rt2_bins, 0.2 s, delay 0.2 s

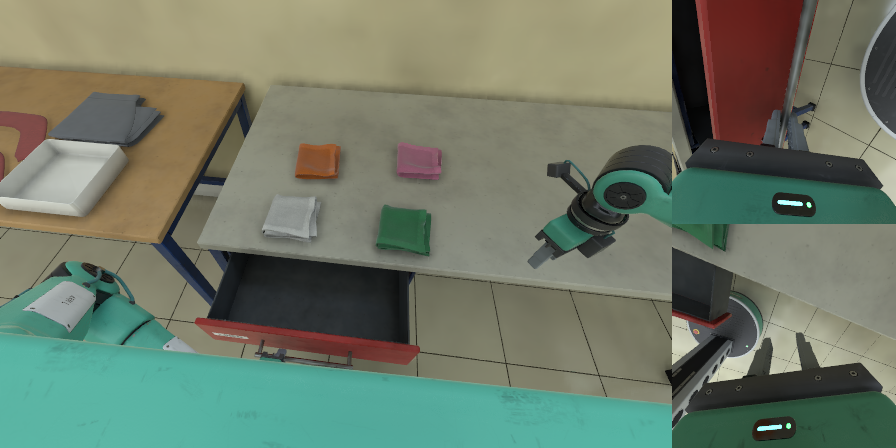R 442 -359 974, 0 0 -100, 50 -86 0, 35. L 272 155 690, 67 -2 -74, -74 2 -67, 12. Base. Head 6 54. Camera 127 6 1470, 58 6 -81, 10 -100 0

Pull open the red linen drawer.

0 128 128 128 128 128 128 173 125 128 128 128 128 128 241 128 128 128 128 128
